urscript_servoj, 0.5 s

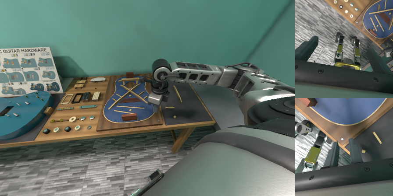R joints 55 61 -62 127 -106 96 26, 343 -235 106, 0 0 -100, 57 -82 0, 23. L joints 148 15 -132 58 146 -105 30, 458 159 496, 0 0 -100, 0 -100 0, 110. Torso joints 420. Base. Head -31 46. Camera 109 -41 492, 59 -35 -72, -51 -86 0
servoj([0.9524, 1.0732, -1.0867, 2.2135, -1.8438, 1.6763, 0.4492]) # right
rq_move(202) # right
servoj([2.5854, 0.2602, -2.3050, 1.0200, 2.5495, -1.8397, 0.5174]) # left
rq_move(0) # left
set_torso([0.420])
set_base([0.000, 0.000, 0.0000])
set_head([-0.5389, 0.8097])

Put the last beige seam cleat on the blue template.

servoj([0.7384, 1.4189, -1.0920, 2.2391, -1.8780, 1.3757, 0.5772]) # right
servoj([2.5846, 0.2595, -2.3053, 1.0187, 2.5489, -1.8399, 0.5167]) # left
set_head([-0.5372, 0.8077])
